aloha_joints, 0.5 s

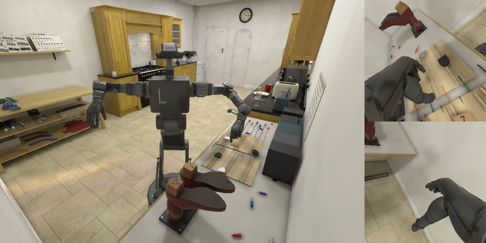R joints 98 108 -82 136 -98 71 -150, 297 -398 327, 0 0 -100, 100 1 0, 96, tips 15 -12 123, 21 106 124, 4 106 125, -13 107 122, -28 104 102. L joints 102 138 -119 121 104 -54 -61, 145 467 133, 2 0 -100, -83 55 -1, 42, tips 15 -8 124, 15 -86 126, 6 -43 74, -10 -40 66, -21 -39 59. Torso joints 396. Base. Camera 1195 141 778, -90 -4 -44, -4 100 0
[1.780, 2.414, -2.075, 2.115, 1.817, -0.940, -1.059, 0.43, 0.015, -0.008, 0.124, 0.015, -0.086, 0.126, 0.006, -0.043, 0.074, -0.010, -0.040, 0.066, -0.021, -0.039, 0.059, 1.719, 1.880, -1.423, 2.376, -1.705, 1.232, -2.618, 1.00, 0.015, -0.012, 0.123, 0.021, 0.106, 0.124, 0.004, 0.106, 0.125, -0.013, 0.107, 0.122, -0.028, 0.104, 0.102, 0.396, 0.000, 0.000, 0.000]

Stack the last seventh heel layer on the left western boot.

[1.541, 2.479, -2.175, 1.880, 2.194, -0.842, -1.644, 0.44, 0.015, -0.008, 0.124, 0.015, -0.086, 0.126, 0.006, -0.043, 0.075, -0.010, -0.040, 0.065, -0.022, -0.039, 0.059, 1.718, 1.876, -1.423, 2.374, -1.706, 1.233, -2.617, 1.00, 0.015, -0.012, 0.123, 0.021, 0.106, 0.124, 0.004, 0.106, 0.125, -0.013, 0.107, 0.122, -0.028, 0.104, 0.102, 0.396, 0.000, 0.000, 0.000]
